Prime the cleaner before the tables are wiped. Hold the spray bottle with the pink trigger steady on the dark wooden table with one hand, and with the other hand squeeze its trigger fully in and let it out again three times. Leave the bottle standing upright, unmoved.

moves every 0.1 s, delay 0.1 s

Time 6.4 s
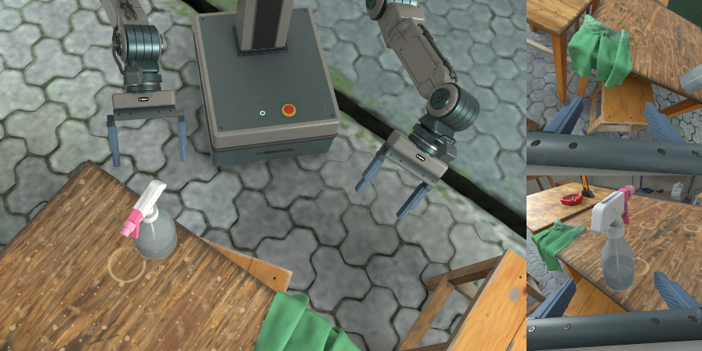C565 R467739361512547413401500487110e431741489 L575739344452563439413473541086e591732463

Re493519488 Le501519491
Re493518487 Le502518491
Re493518487 Le502518491
Re493518487 Le502518491
Re493518486 Le502517490
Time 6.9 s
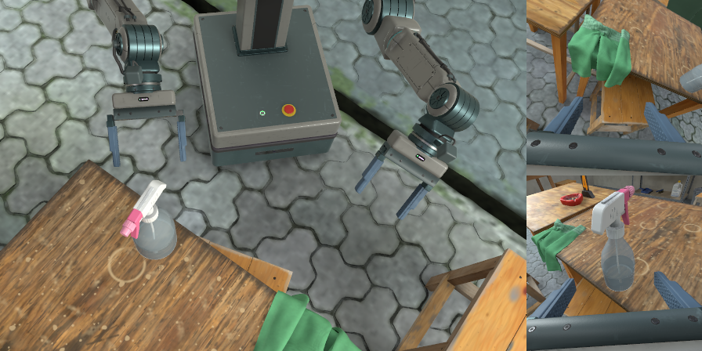C565 R467739360512547413401500487110e427748485 L574739344452563440413473541086e590740460

Re494518486 Le502517490
Re494518486 L501499501e503517491
Re495517485 Le502516490
Re495517485 Le502516490
Re496518486 Le502516490
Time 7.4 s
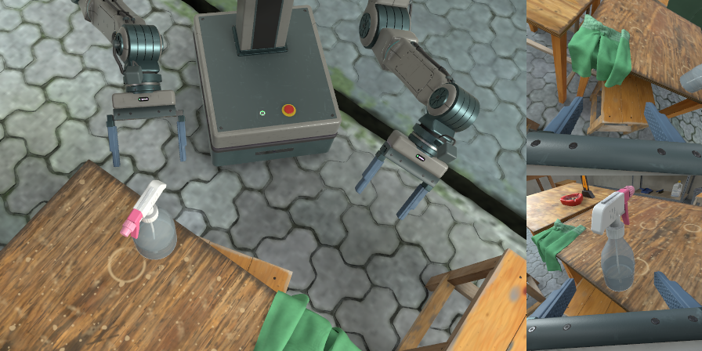C565 R467739360512547413401500487110e423757478 L575739344452563439413473541086e591749455

Re496517485 Le502515490
Re497517485 Le502515490
Re497516485 Le503514490
Re498516484 Le503514490
Re498516484 Le503514490
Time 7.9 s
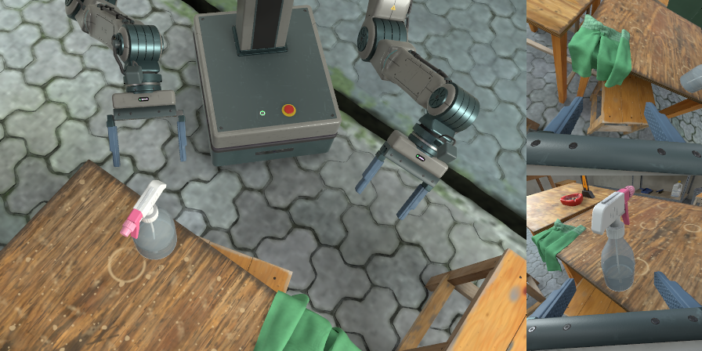C565 R467739360512547413401500487110e421763473 L575739344452563439413473541086e591755452

Re498517484 Le503513490
Re499515485 Le503512491
R501499501e500514487 Le503511491
Re501513488 L500499501e502509492
Re500511490 Le502508493
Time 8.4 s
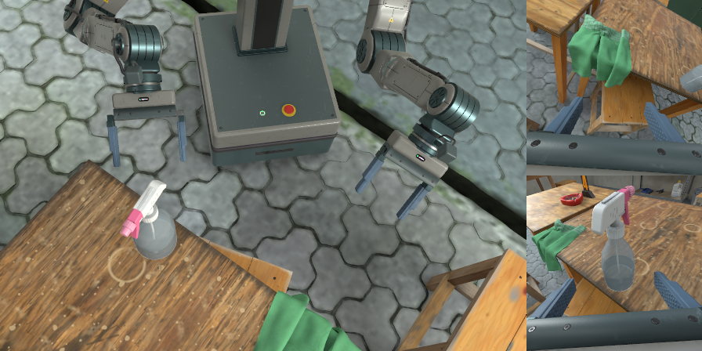C565 R467739360512547413401500487110e420769467 L575739344452563439413473541086e591760448

Re501509491 Le502507494
Re500509492 Le502507494
R501499502e500511490 Le503508494
Re501511489 L501500501
hold
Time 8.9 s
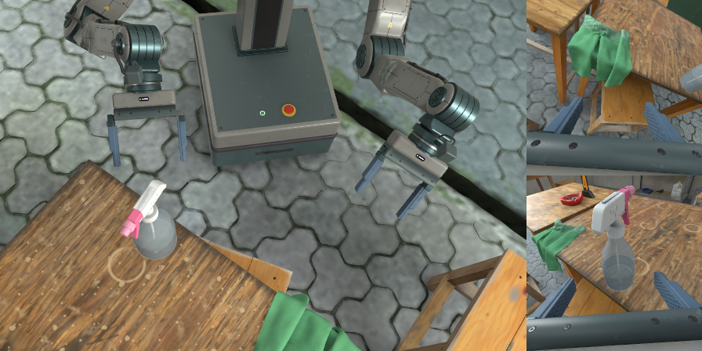C565 R468739361512547413401500486110e420772463 L575739344452563439413473541086e592763446

Re502506494 Le502503497
hold
hold
hold
hold
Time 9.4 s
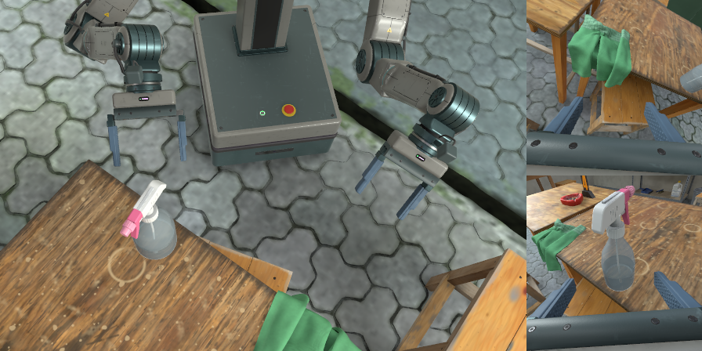C565 R467739361512547413401500487110e420774461 L575739344452563439413473541086e592764444

hold
R501509492
R501520481501499500500
R501531470502499501500
R501536463
R503536460502500501500
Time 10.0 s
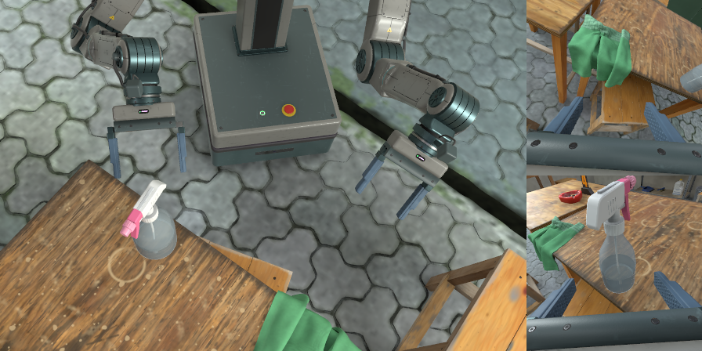C565 R467745355513548413401500486110e424777460 L575739344452563439413473541086e592764444

R504534459
R506529460
R506524462
R506518469
R505512477
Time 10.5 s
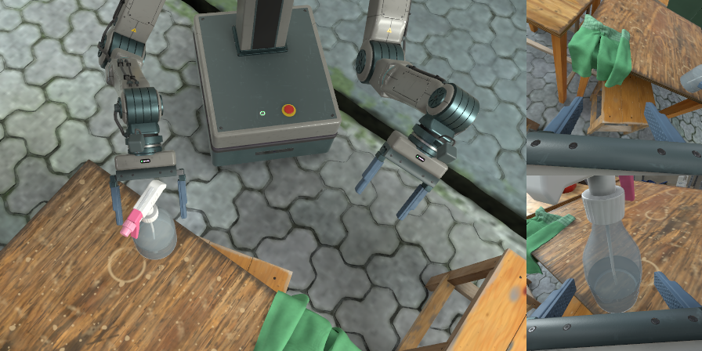C565 R468759337512550414401500486110e439784455 L575739344452563439413473541086e592764444

R503507487
hold
hold
hold
hold
hold
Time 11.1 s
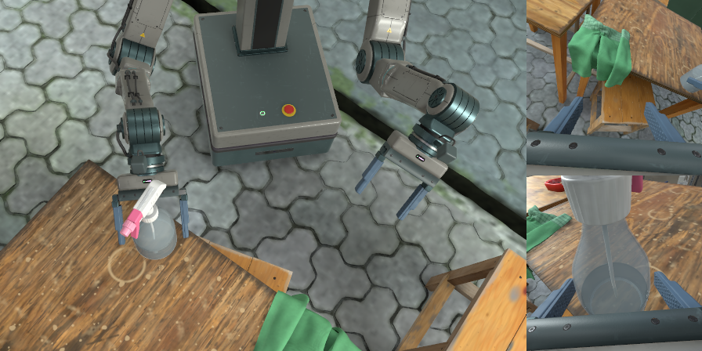C565 R469763331512550414401500486110e444784452 L575739344452563439413473541086e592764444

R500498501500500500494
hold
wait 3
R501498501500500500494
hold
R501498501500500500494
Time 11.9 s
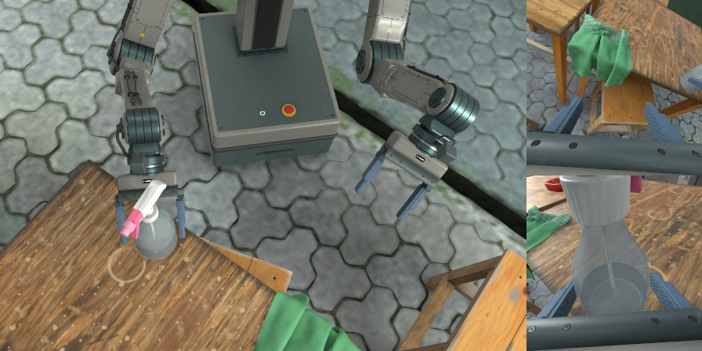C565 R469763331512550414401500486098e444784452 L575739344452563439413473541086e592764444

hold
R501499501500500500494
hold
R500498501500500500494
R500498501
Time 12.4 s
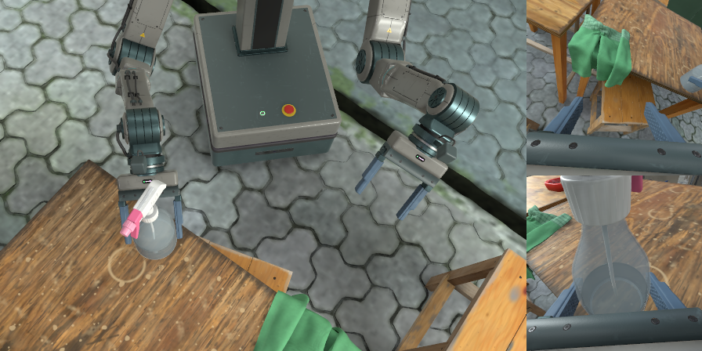C565 R469763331512550414401500486082e444784452 L575739344452563439413473541086e592764444

R500498501500500500494
hold
hold
hold
R501498501500500500494
hold
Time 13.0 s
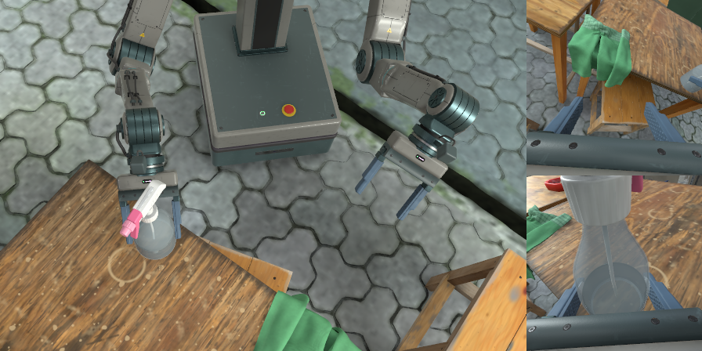C565 R469763331513550414401500486080e444784452 L575739344452563439413473541086e592764444

hold
hold
hold
R501497502
hold
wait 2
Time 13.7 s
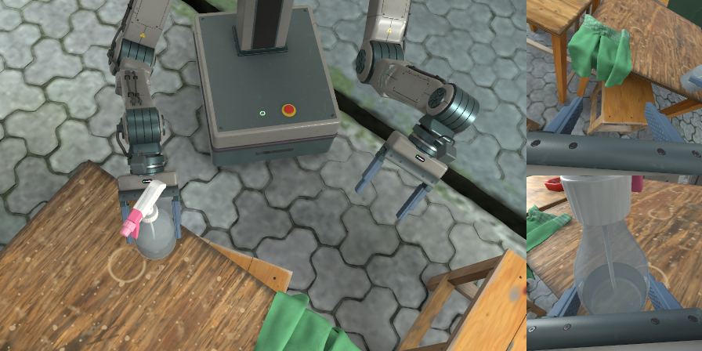C565 R469763331513550414401500486080e444784452 L575739344452563439413473541086e592764444

R504490500500499500500 L495498498497502502500
R509483498500497500500 L489497494494504503500
R521482494499490500500 L483497491491505504500
R530486490499483500500 L480496489489506505500
R536492489499479500500 L477496487488506505500
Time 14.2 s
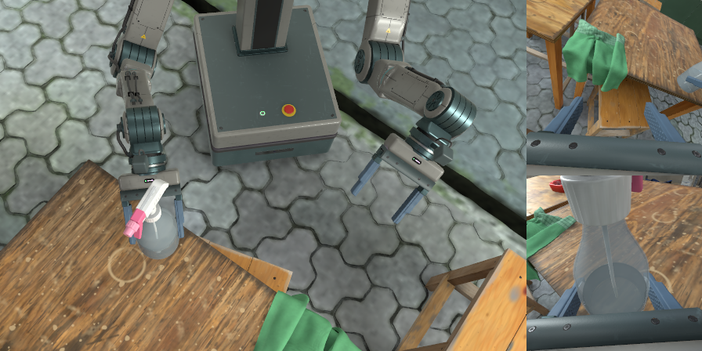C565 R472760330516550415402500482080e446783449 L571739342448559438415473545086e591765445

R538494488499477500500 L476496486488507505500
R538496489500477500500 L476496487488507505500
R538496490500477500500 L477496487487507506500
R537496490500477500500 L477496488487507506500
R537497491499477500500 L477495488487506506500
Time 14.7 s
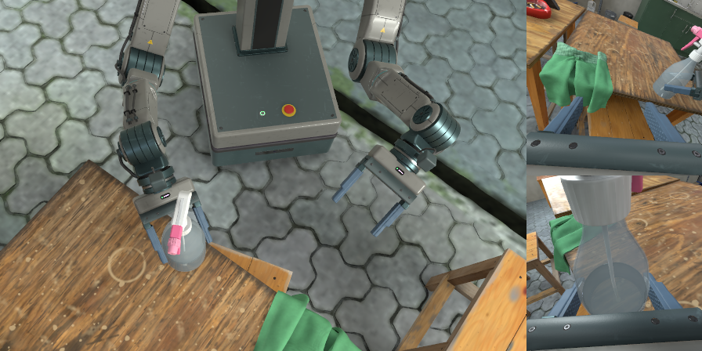C565 R488759324542550425413500451080e452779441 L561738336437543435423475558086e587766446

R536497491499476500500 L477495488487506505500
R536497491499476500500 L477495488487506505500
R536496491500477500500 L477495488488507505500
R536496491500477500500 L477495488488507506500
R536496491500477500500 L477495488488507506500
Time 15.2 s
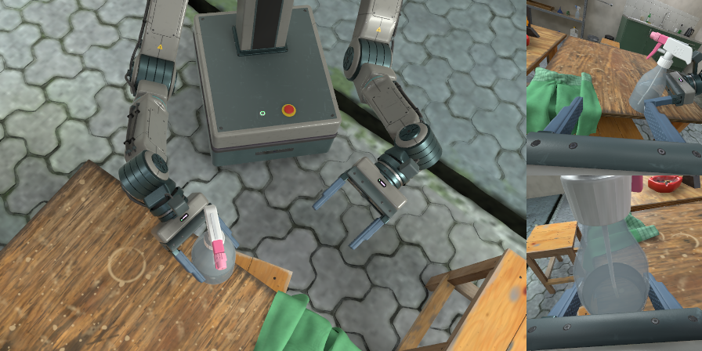C565 R503759319566550444435500424080e461771431 L550737330428526435431481569086e585765446

R535497492500477500500 L477496488487507506500
R532501493500480500500 L477495488487507505500
R528506494499483500500 L478495489488506505500
R519509496499489500500 L480495491489506505500
R511509498 L483496492491505504500
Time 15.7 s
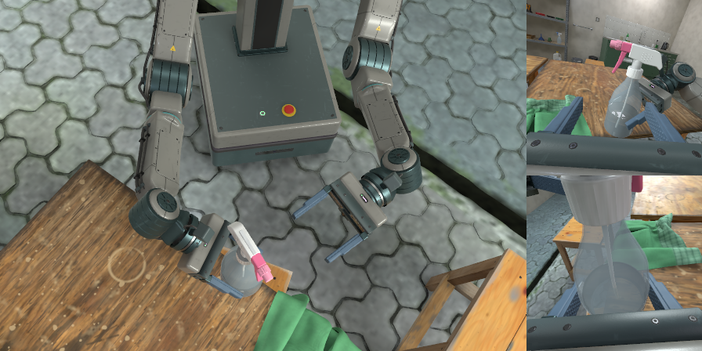C565 R517760314580550468462500407080e471759419 L540736325420508440440489579086e583761443

R504506500 L489496496494503503500
L495497499
hold
R501498502
hold
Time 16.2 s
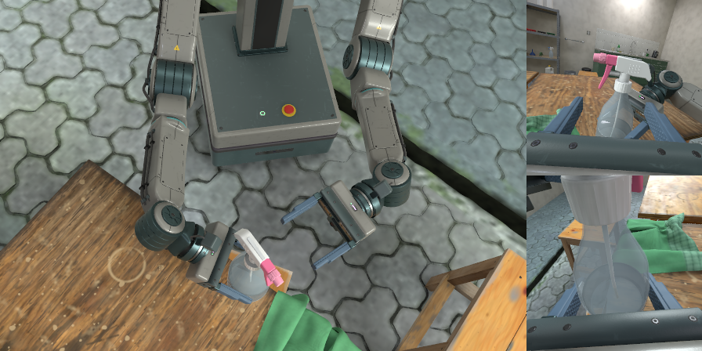C565 R520763313582550471467500406080e473756418 L535735322417500444444493582086e582758442

hold
hold
hold
L501497503
hold
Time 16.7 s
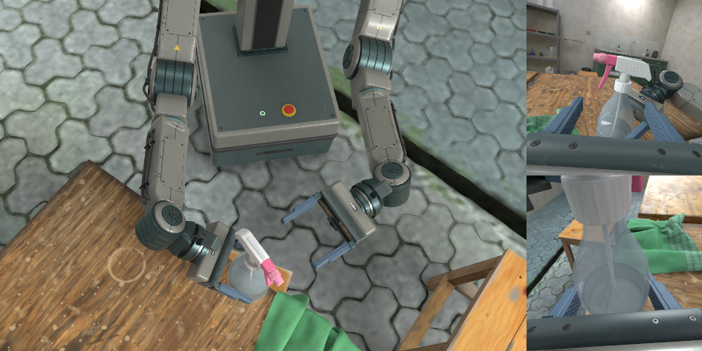C565 R520763313582550471467500406080e473756418 L535735322417500444444493582086e582758442

hold
hold
L491497496
L481497489500499500500
L471496483
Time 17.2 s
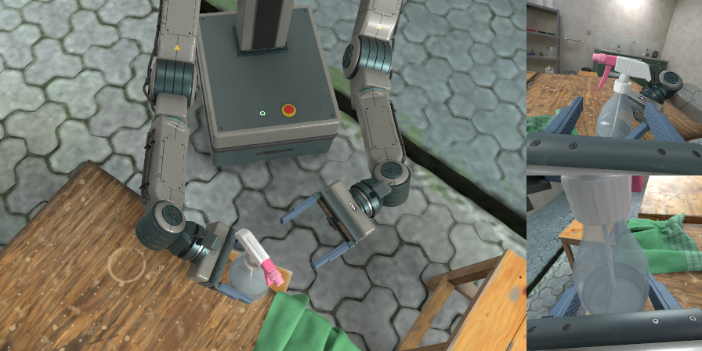C565 R520763313582550471467500406080e473756418 L534735322417500444444493582086e582758442

L467497480
L469496480
L472497482
L478498485
L482498488500499500500
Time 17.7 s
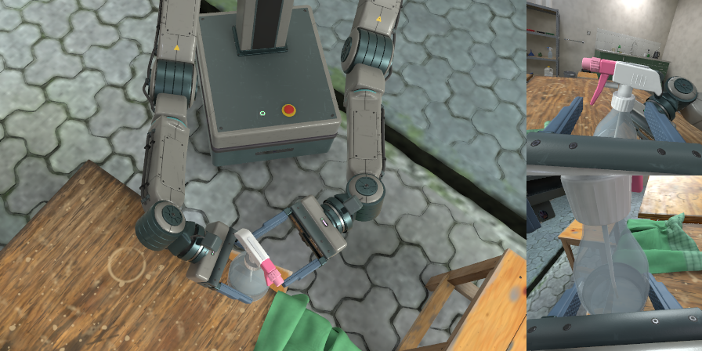C565 R520763313582550471467500406080e473756418 L521734313418499443443493582086e578745435

L488498493
hold
hold
hold
hold
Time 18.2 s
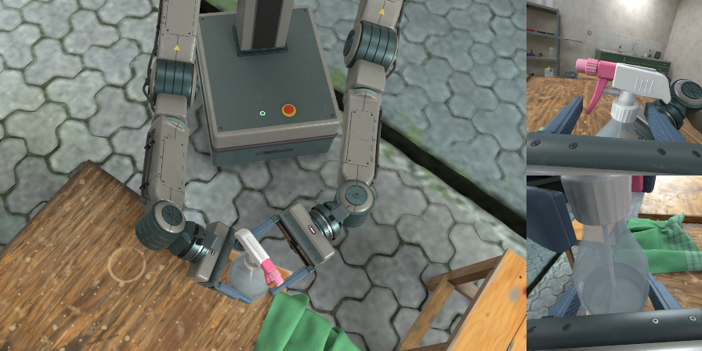C565 R520763313582550471467500406080e473757418 L516734310418499442443492581086e577735432

hold
hold
L502498504
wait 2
L501497503
hold
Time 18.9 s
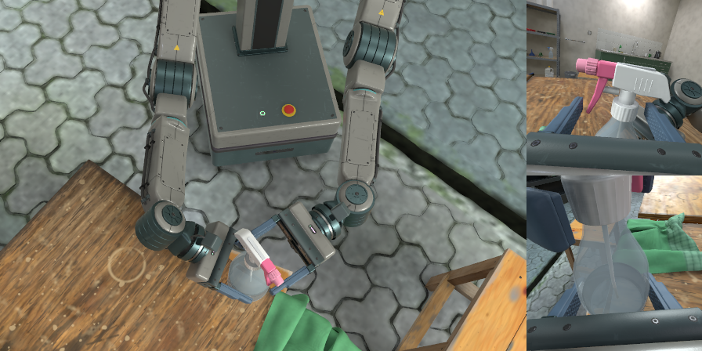C565 R520763313582550471467500406080e473756418 L516734311418500442442493581086e577736432

hold
L498497506500500500460
L497497509500500500460
L497498509500500500460
L499498506
L499497504499500500460
